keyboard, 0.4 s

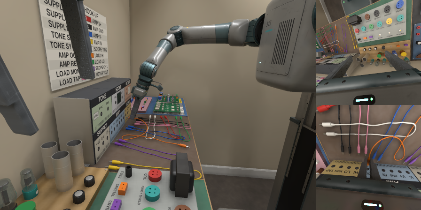R -123 312 843, -31 95 4, -15 0 -99, 10. L -135 53 237, 0 94 33, -16 33 -93, 128. Base. Camera 367, 1 28 96, 100 -3 0

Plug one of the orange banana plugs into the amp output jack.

R> a1 w1 q1 x10
